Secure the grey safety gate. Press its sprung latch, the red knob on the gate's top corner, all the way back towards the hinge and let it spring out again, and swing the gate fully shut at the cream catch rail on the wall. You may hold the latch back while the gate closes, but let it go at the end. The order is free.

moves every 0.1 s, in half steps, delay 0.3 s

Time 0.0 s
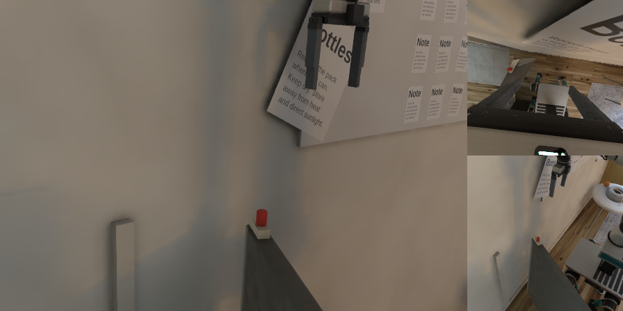C516 R557528496500600500579500561128e630467448

hold
R495506496500498500500
R489516491502496501500
R477538480503492502500
R462562468508486503500
R446586456512480507500
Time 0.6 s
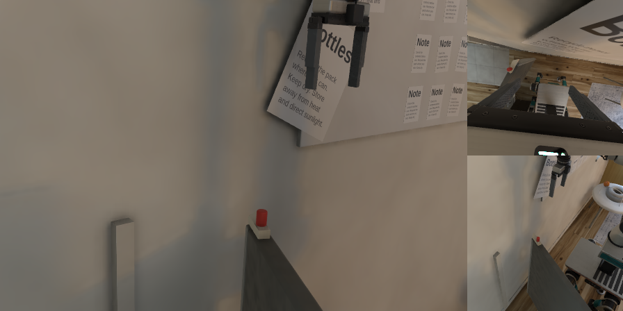C516 R557528496500600500579500561128e630467448

R431604445517472511500
R423614439522466514500
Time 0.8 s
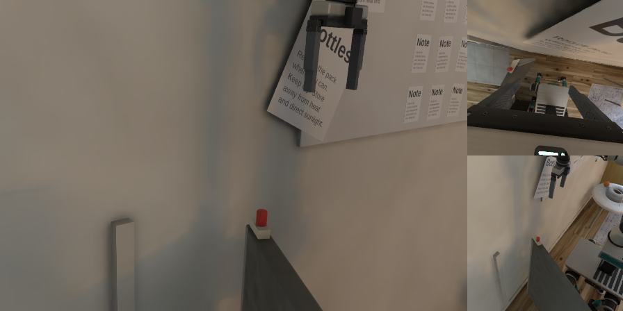C516 R556530495500600500578500562128e630466448

R420614434525462519500
R418614432528460526500
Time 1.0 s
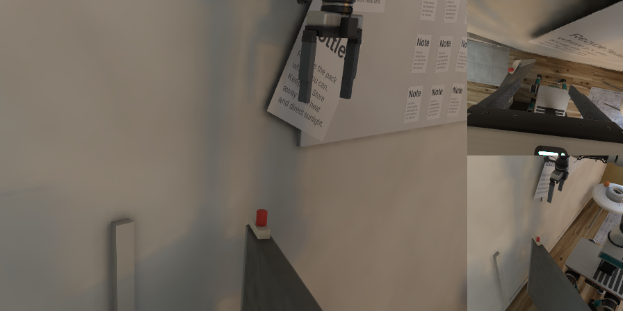C516 R552536492498600503575499566128e630466447

R421610429527458531500
R425608427523456533500
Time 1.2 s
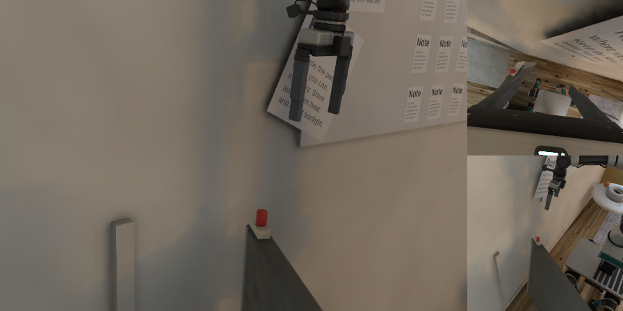C516 R546545487495600508569498572128e629466445

R430610424517456533500
R439606425513460533500
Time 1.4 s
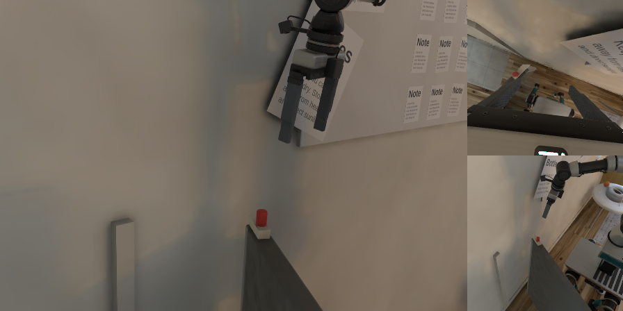C516 R540555483488598514561496579128e629466443

R446598429507464530500
R459584438502470524500
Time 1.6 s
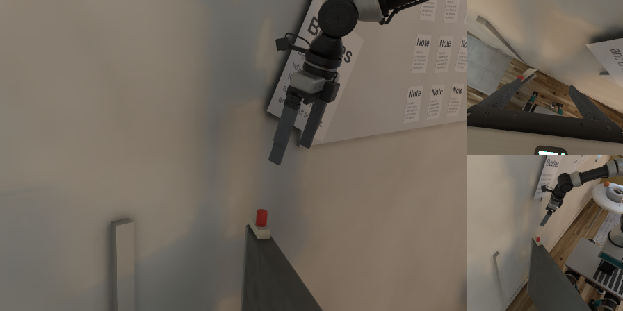C516 R533563477478596519552495585128e629465441

R467572447498476519500
R476556462497482513500
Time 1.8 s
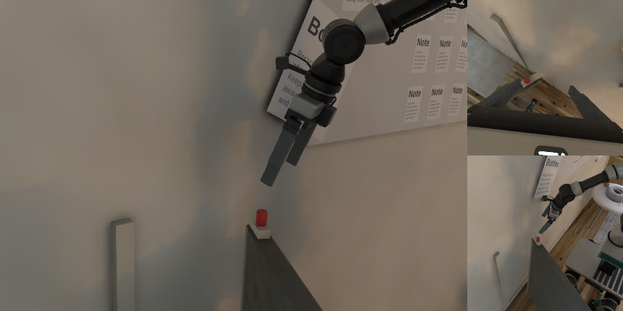C516 R529570473470593520545495589128e627466441

R483540472497488510500
R491524483500492507500
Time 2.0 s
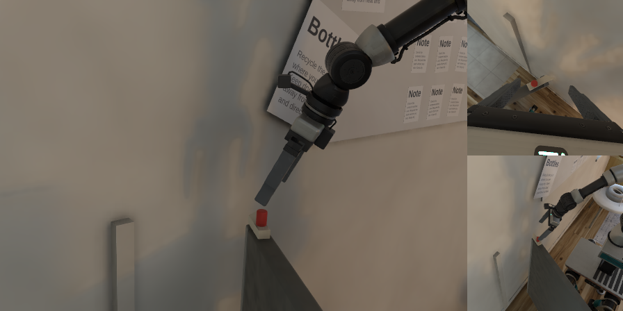C516 R524579466460590518535497594128e625467441

R496512492499496504500
hold
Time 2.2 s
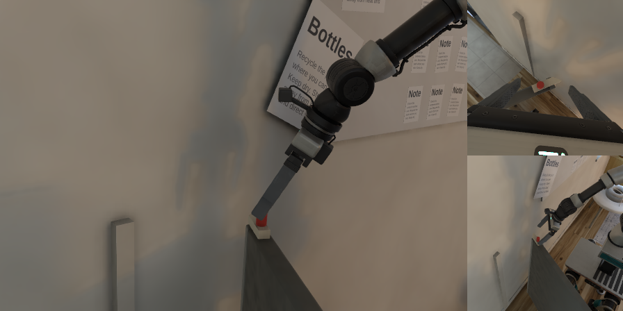C516 R522584463455588515529499596128e623468442

hold
hold
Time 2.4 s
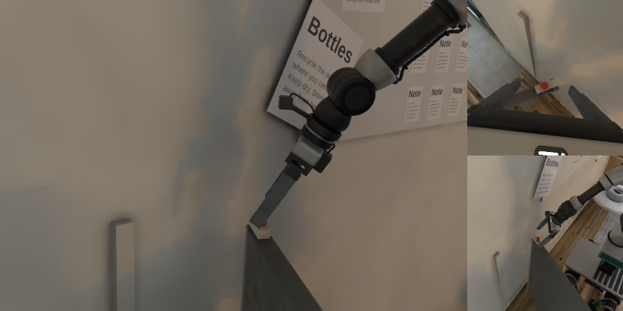C516 R521587461453587514527500596128e622468442

R493510502500500500460
R486520505500500500460
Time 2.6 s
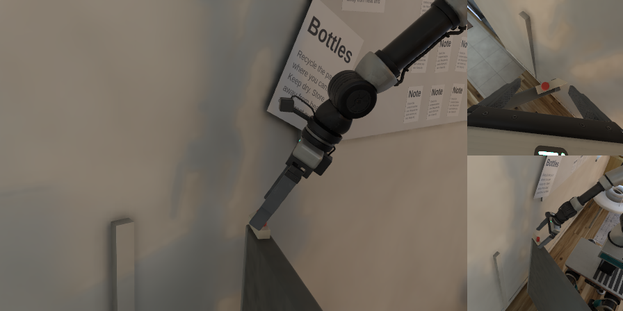C516 R521587460452587513526500596128e621468442

R484524505500500500460
R485520503500500500460
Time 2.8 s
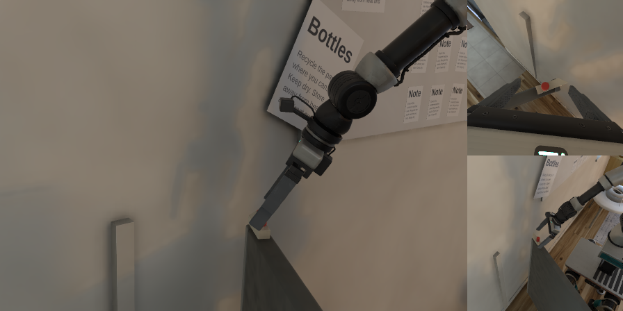C516 R521587460452587513526500597128e621468442

R490512503500500500460
R497506500500500500460
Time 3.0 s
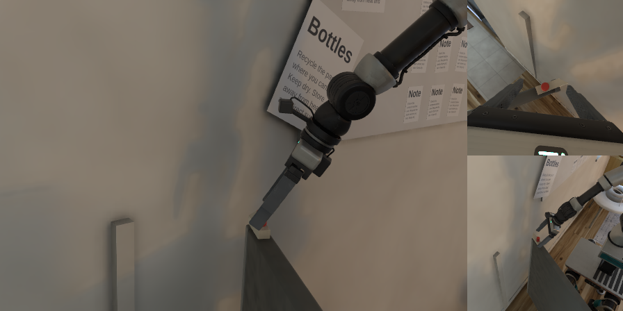C516 R520588461452587513526500597105e620469443

R500502493500500500460
R505500481500500500474
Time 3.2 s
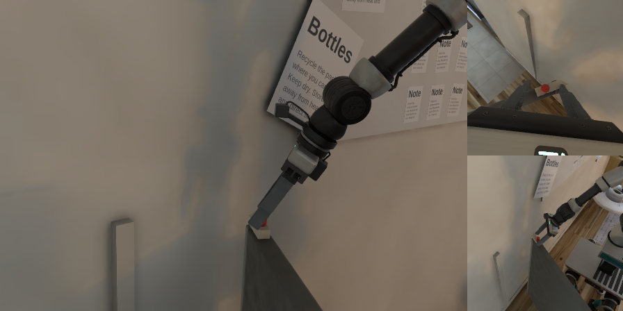C516 R519590461452587513526500597066e618470443

R507500468
R508500460
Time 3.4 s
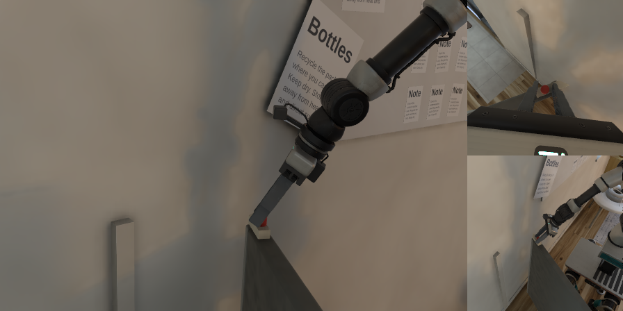C516 R518591461452587513526500597026e617470443

R506500459
R499500462500498500500
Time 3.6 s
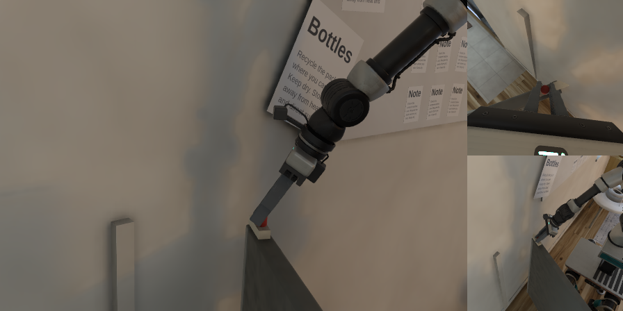C516 R519591461452587513526500596021e617470443

R487500467500496500500
R471500472500494500500
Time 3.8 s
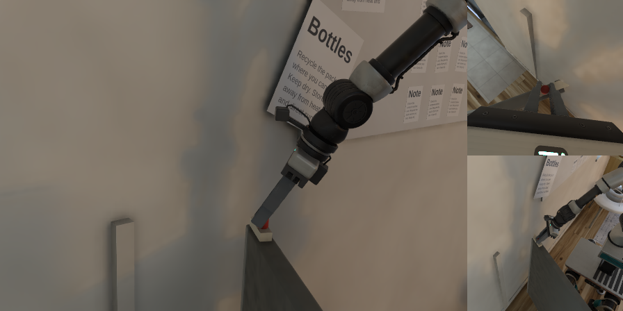C516 R519591458452587513526500596021e618470440

R442500463500488500500
R414500454498482499500
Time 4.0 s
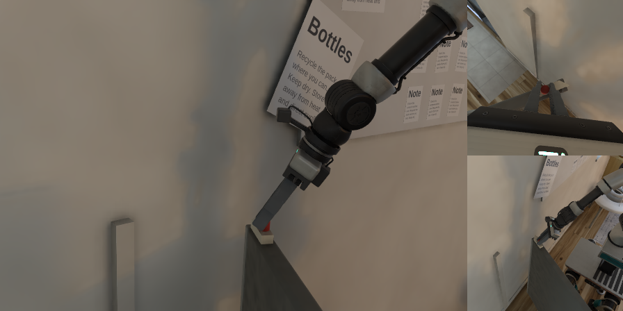C516 R519591455452587513526500596021e618469439

R391500444498478499500
R382500437498476499500
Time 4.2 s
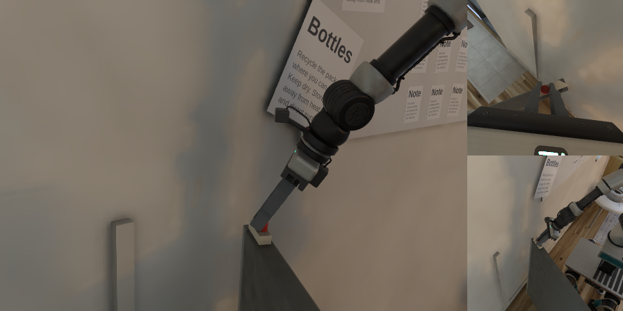C516 R518591455452586513526500597021e617470438

R378500432499476502500
R379500427499474502500
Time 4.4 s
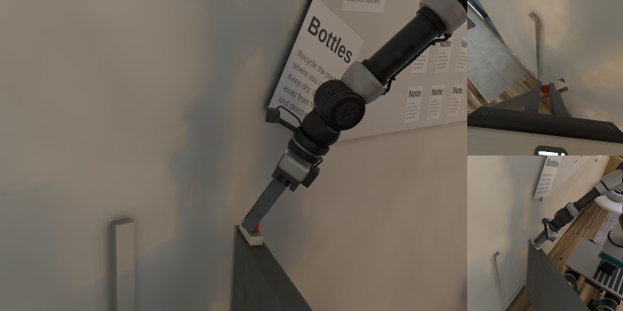C516 R514591454451586512524499597021e613472440

R380500423499474502500
R382500420498474499500
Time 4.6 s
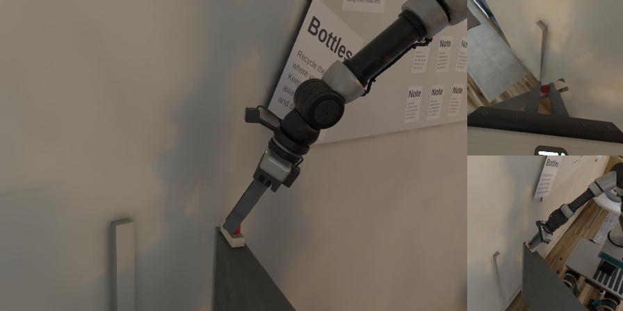C516 R505591451451587510518499598021e607476442

R386500418498476499500
R392500417497476500500
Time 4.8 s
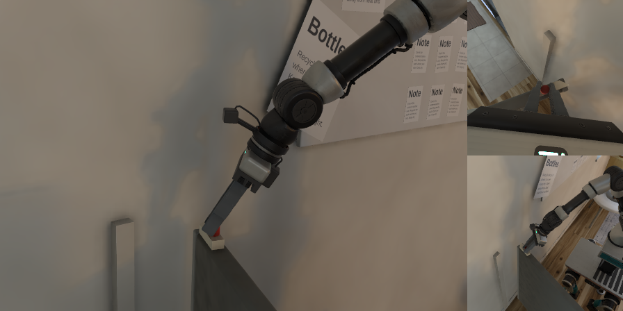C516 R493591446450587506510499599021e601480444

R404500419499478502500
R416500423499480502500
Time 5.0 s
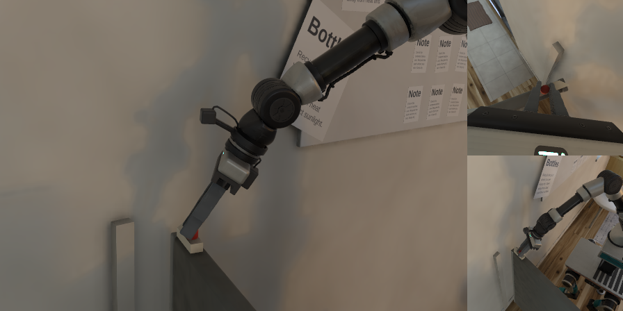C516 R483591442450587503504499600021e595486446

R433500433499484502500
R447500441497486500500
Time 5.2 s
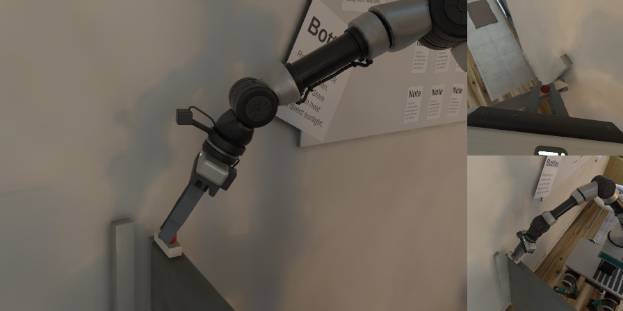C516 R474591437451587500498499600021e589492446

R465500453
R478500463498492499500
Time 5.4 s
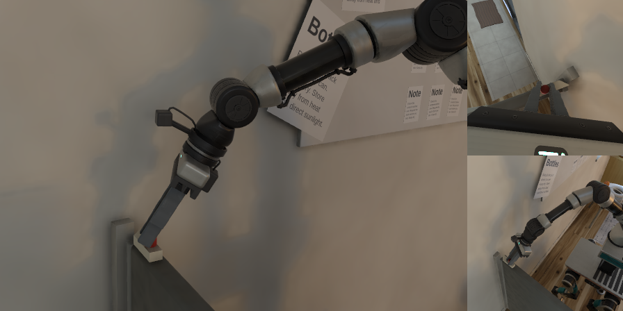C516 R467591432450587497492499600021e584498445

R489500471
hold
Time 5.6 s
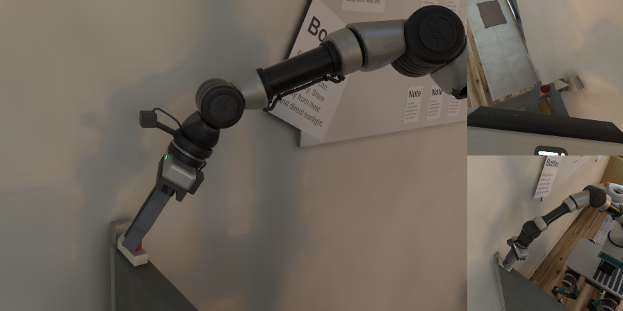C516 R461591428450587495489499599021e580503444

hold
hold
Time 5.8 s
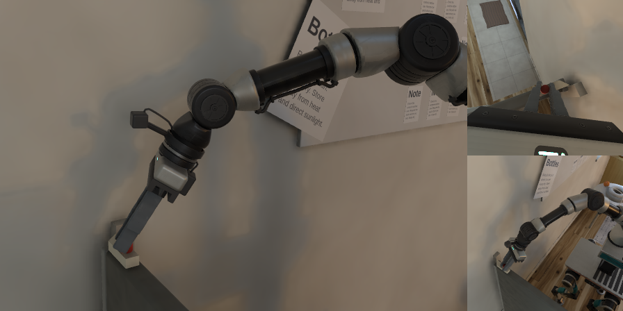C516 R459591427450587494487499599021e578506443

hold
R492500481499498502540
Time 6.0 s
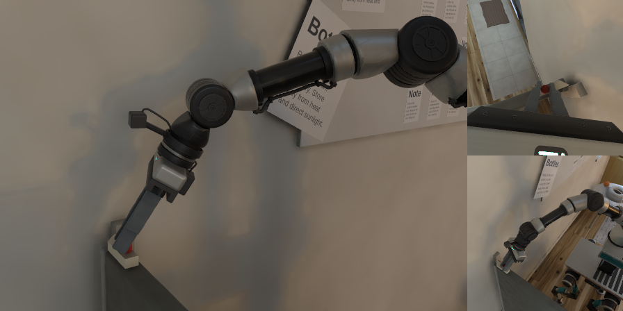C516 R459591427451587494486499599021e578507443

R488500486499498502540
R488500503499498502539
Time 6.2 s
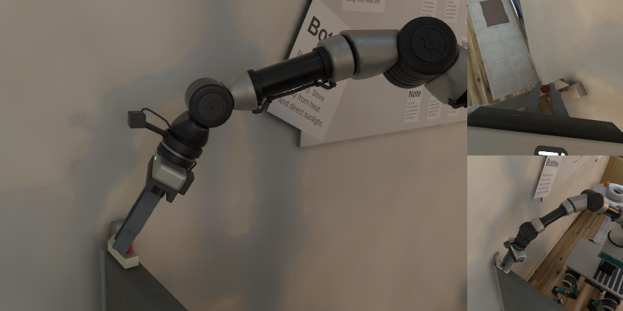C516 R459591427451587494486499599021e578507443

R492492514
R503476510
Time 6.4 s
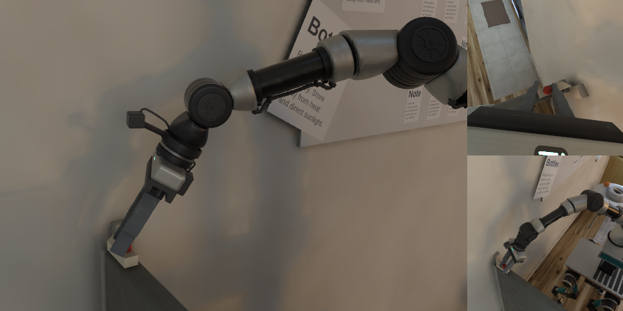C516 R458591425451587493486500599046e578507442

R519454505500500500500e520468513
R538424499
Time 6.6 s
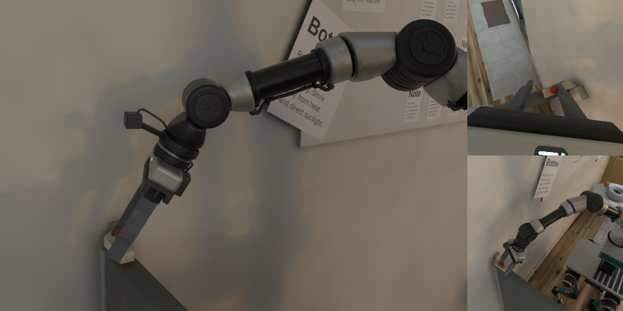C516 R457591425451587493485500599074e577508442

R554400496
R563384493
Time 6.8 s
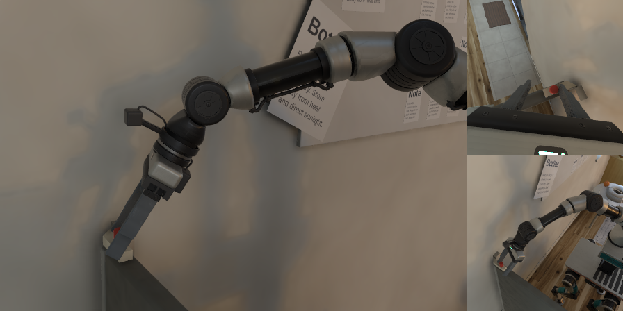C516 R457589426451587492485500599074e577508443

R564384491
R557400491
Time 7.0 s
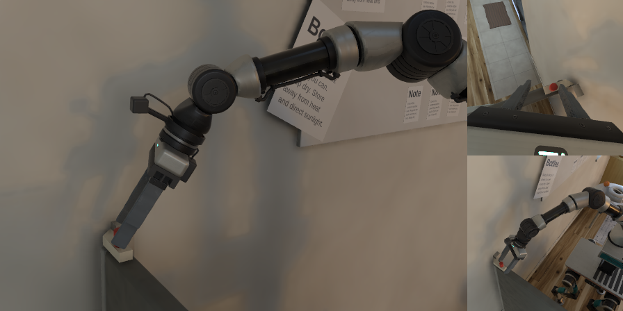C516 R460583426450587493485500599074e580504444

R543422493
R526452495
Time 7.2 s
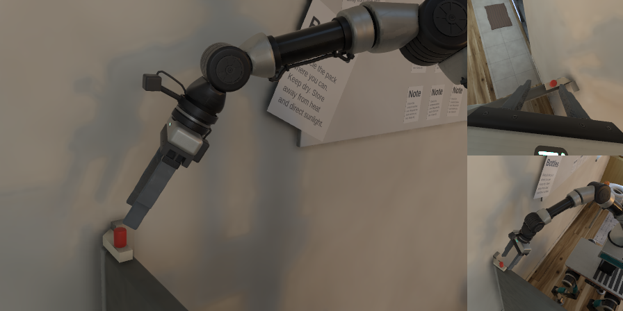C516 R465574425450586493485500599074e585497444

R515476497
R506490499
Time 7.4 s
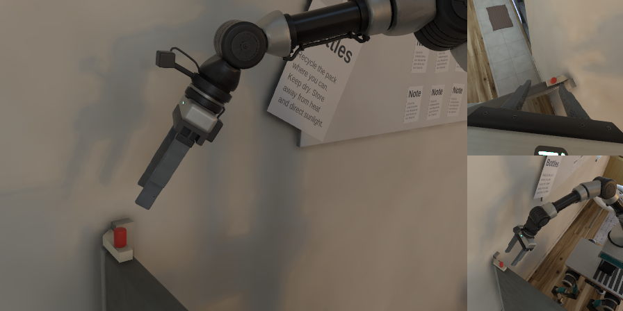C516 R470566424450586493485500599074e590490444

hold
hold
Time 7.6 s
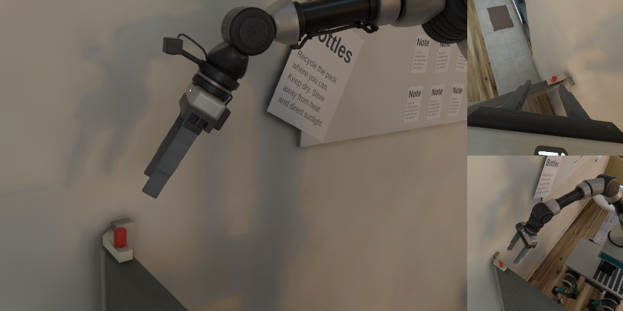C516 R472562424450587493485500599074e593487444

hold
hold
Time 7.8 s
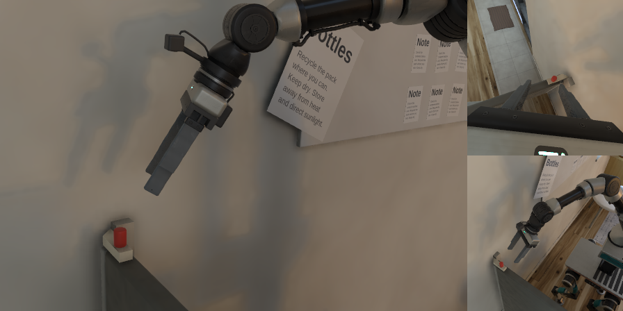C516 R473561424451587493485500599074e593487444

hold
hold
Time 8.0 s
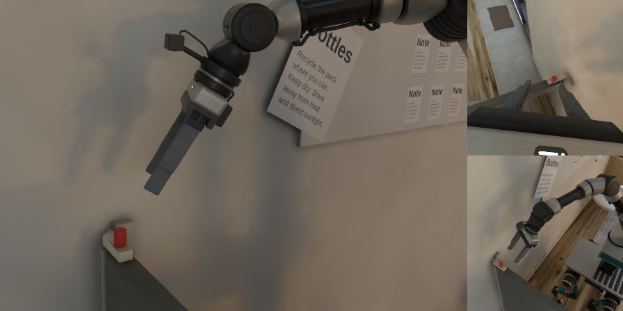C516 R473561424451587493485500599074e593487444

hold
hold
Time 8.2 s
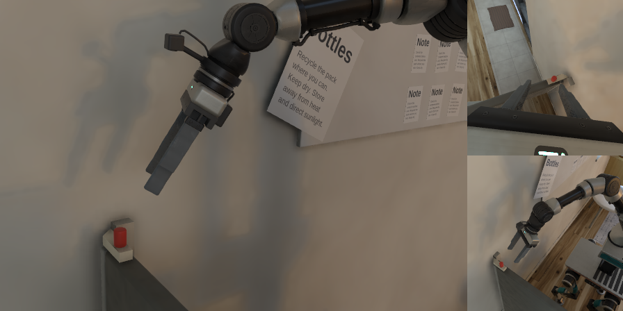C516 R473561424451587493485500599074e593487444

hold
hold
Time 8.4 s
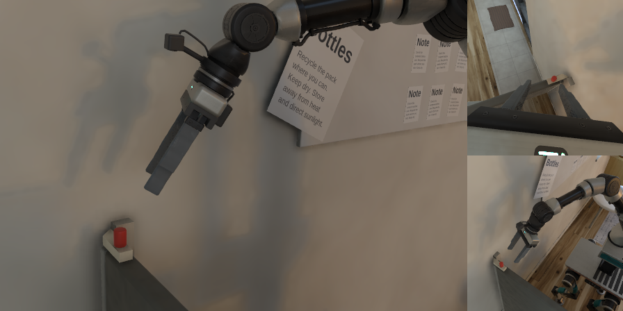C516 R473561424451587493485500599074e593487444

hold
hold
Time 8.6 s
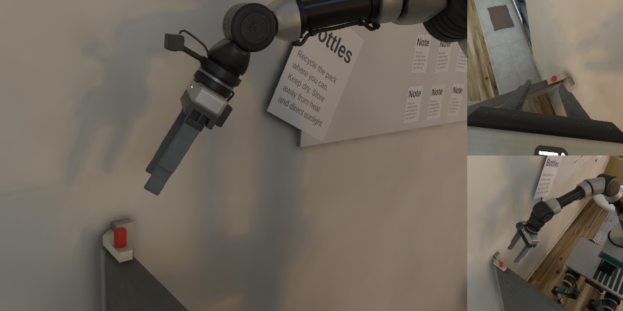C516 R473561424451587493485500599074e593487444

done
